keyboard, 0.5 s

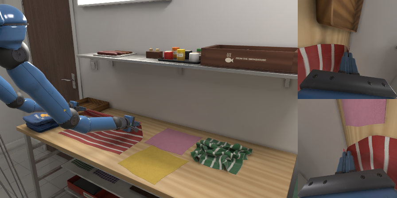R -87 615 1423, 49 36 79, -22 93 -29, 2. L -503 609 1706, 50 37 79, 23 -93 29, 2. Base. Camera 724, -1 30 95, 100 2 0

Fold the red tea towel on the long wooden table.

R> a10 r8 s18 k4 j2 x2 L> a14 r16 s25 k4 j2 z2
